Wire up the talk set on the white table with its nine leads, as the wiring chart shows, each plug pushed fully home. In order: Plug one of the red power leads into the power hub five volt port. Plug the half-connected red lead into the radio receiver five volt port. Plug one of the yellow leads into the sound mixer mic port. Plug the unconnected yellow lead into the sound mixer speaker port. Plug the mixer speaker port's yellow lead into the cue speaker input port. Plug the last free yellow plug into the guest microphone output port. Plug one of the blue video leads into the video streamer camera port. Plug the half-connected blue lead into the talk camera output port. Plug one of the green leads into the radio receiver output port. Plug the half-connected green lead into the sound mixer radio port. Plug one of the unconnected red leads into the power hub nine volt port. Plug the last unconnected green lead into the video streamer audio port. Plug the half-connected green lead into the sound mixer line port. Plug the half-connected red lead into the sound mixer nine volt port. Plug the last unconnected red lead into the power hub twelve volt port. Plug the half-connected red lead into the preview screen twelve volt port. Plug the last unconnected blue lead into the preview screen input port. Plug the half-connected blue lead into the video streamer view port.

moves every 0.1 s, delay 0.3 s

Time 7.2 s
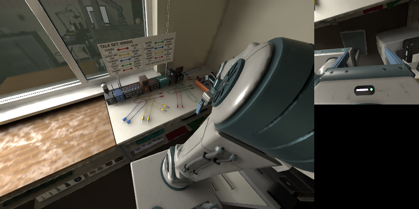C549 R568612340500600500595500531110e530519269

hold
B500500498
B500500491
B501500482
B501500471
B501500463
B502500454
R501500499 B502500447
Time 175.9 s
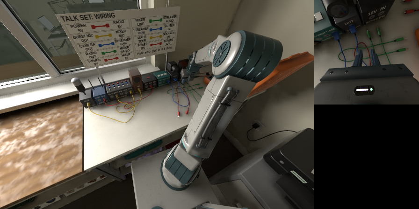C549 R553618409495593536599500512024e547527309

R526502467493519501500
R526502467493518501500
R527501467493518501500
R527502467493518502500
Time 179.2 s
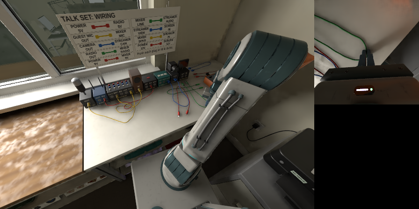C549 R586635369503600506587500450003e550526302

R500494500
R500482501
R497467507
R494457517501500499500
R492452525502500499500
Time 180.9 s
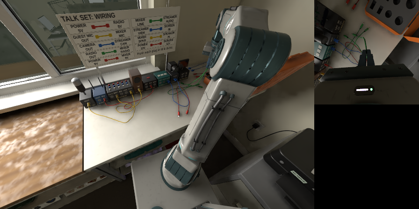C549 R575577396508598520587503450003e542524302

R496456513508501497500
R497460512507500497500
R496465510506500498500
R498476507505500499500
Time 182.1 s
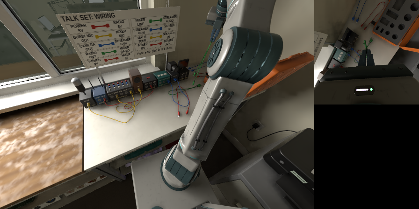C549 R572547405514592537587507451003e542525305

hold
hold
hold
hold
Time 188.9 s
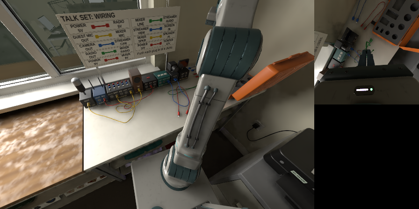C549 R572547405514592537587506452003e535524307

R459502474498481497500
R459502473498481497500
R459502473498480497500
R460502473498480497500
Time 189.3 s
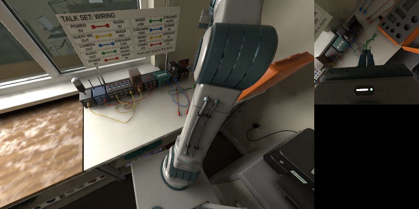C549 R559547396509592538596503471003e530521296

R460502473498481497500
R459502474499481497500
R459502474499480497500
R460502473499480497500
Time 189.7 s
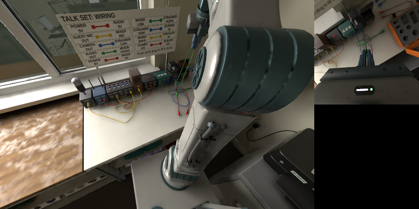C549 R542549385503593537600497499003e526519282

R460502473499481497500
R460502473500481496500
R460502473500481496500
R460504473500481497500
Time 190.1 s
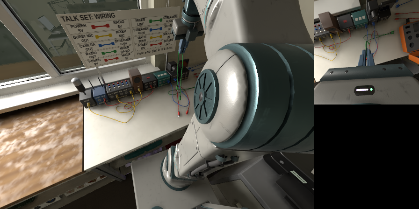C549 R525550374497593536596493526003e524519270

R459508473499482498500
R460516472498484498500
R463527473496489498500
R468537476494494499500
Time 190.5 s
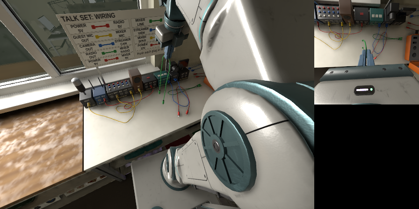C549 R509551363493593535585488551003e524520260

R473543479492498499500
R476546480491500500500e496501499
R476547479491500500500
R475546478492500499500
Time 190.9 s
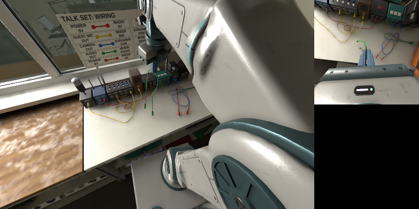C549 R495563353491596528577489563003e525521254

R474544477493500499500
R473543477493500499500
R471542476494500499500
R470541475495500499500
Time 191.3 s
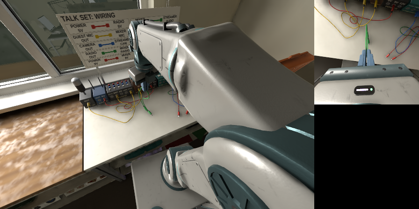C549 R484582344492598517577495564003e524521254

R470540474496500499500
R471540475496500500500
R473538477497500500500
R476534480498500500500
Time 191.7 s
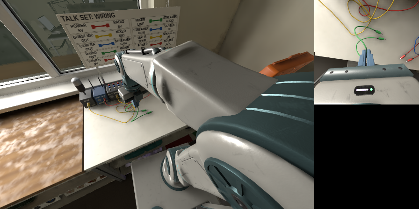C549 R472599334494599509577499564003e524520258

R480529483499500500500
R484527486499500500500
R486526487
R485526487
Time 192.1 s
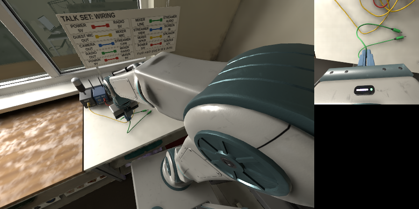C549 R462615325495600505577501564003e522519265

R485526487500500500500
R486525488
R487524489
R489520491500500500500
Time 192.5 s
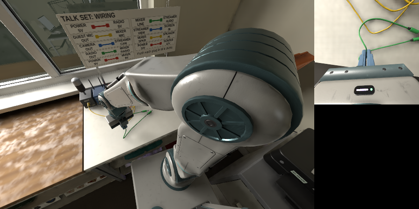C549 R455626320495600505577501563003e519519274

R493511495
hold
hold
hold
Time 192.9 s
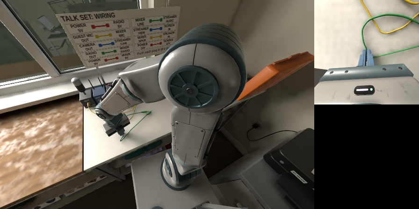C549 R451635316496600505577500563003e515519285

R500500500
hold
hold
hold
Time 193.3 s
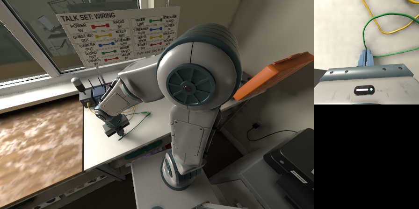C549 R450635316496600505577500563003e514520286

R500500500500500500515
hold
hold
hold
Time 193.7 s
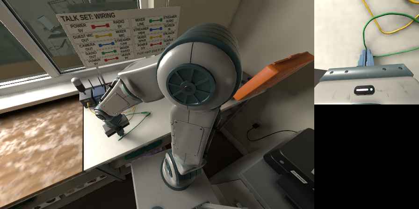C549 R450635316496600505577500563003e514520286

hold
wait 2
R501491500
R501478501
R501463502501503500500
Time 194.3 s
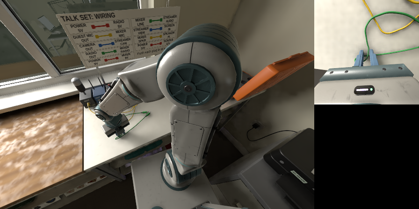C549 R450635316496600505577500563018e514520286

R503454504502506500500
R507463507503514501500
R512483512504524503500
R514498516505530503500
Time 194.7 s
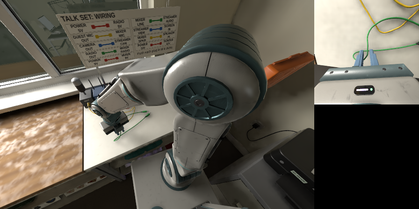C549 R451627316496600505578500562018e517519278

R515501516506531502500e498501484
R515501515507531501500
R515501516507531501500
R515501516507531500500
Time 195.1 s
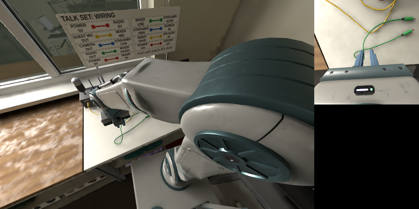C549 R454617320495599512593500537018e520519267

R515501516507531500500
R515501515507531499500
R515500515506531498500
R515500515506531497500e490499514
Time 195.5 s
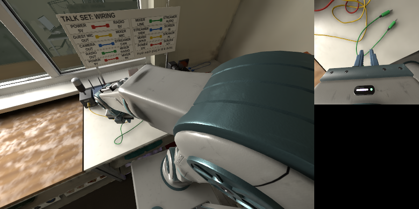C549 R461618327502597522600500494018e518520262

R515501516506531497500e493499522
R515501515506531496500
R515501515505531495500
R515500515504531495500
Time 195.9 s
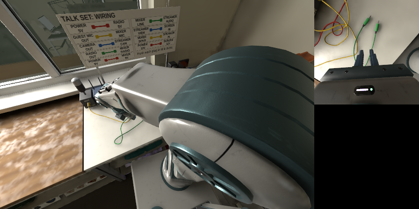C549 R467618333515595528587500452018e515520265

R515501516504531495500
R515501516503531494500
R514501515503530494500
R512501513502526494500
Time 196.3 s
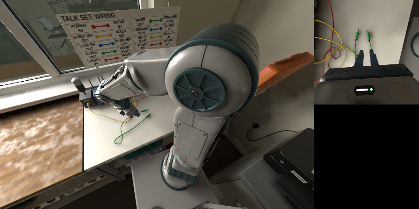C549 R473618339533591524558500419018e519519287

R510501509501520495500
R506501505500511497500
hold
R500499500501501500500
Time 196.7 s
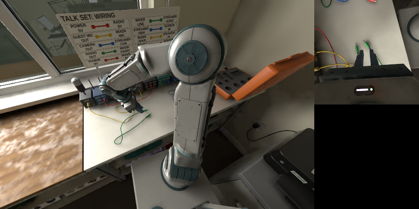C549 R479618346547588510521500402018e520524307

hold
R500500500
R500500500500500500505
R500501503499497500500e502501505
